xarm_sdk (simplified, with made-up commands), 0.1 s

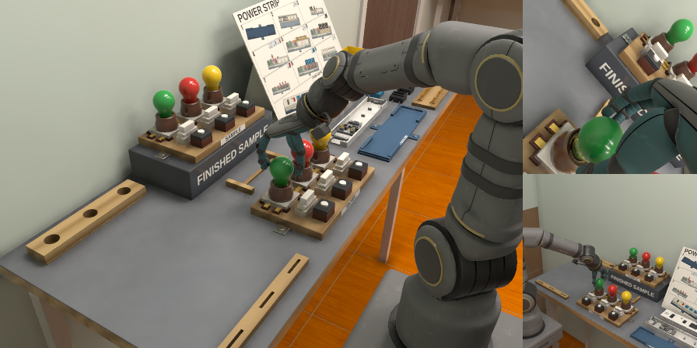R 399 -112 96, -2 0 -100, 100 6 -2, 53, tips 12 6 104, 20 72 106, 5 72 106. Base. Camera 26 560 578, 44 -71 -54, -85 -53 0
arm.set_servo_cartesian([399.4, -111.8, 96.3, -179.1, -0.2, 93.4])
arm.set_gripper_position(562)
arm.move_thumb(12.4, 6.1, 104.5)
arm.move_index(20.3, 71.8, 105.6)
arm.move_middle(5.4, 72.2, 105.6)
base.move(0.0, 0.0, 0.0)

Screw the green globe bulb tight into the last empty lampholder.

arm.set_servo_cartesian([400.9, -112.7, 97.3, -180.2, 0.1, 127.9])
arm.move_thumb(12.3, 6.3, 104.5)
arm.move_index(20.3, 72.0, 105.6)
arm.move_middle(5.4, 73.1, 105.7)
base.move(0.1, 0.1, 0.0)
